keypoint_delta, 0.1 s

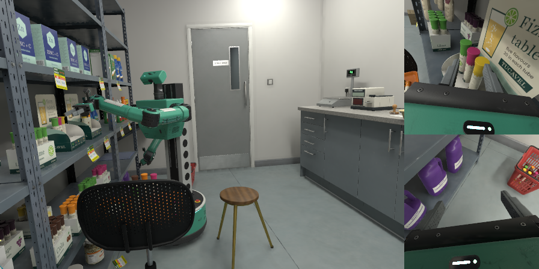R -556 638 2294, -34 57 75, 77 -29 57, 110. L -725 89 1403, -37 25 -89, -92 0 39, 46. Base. Camera 1170, -1 17 99, 100 5 0

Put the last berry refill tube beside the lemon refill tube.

R500500500 L544496504501500499501500500 B500500500
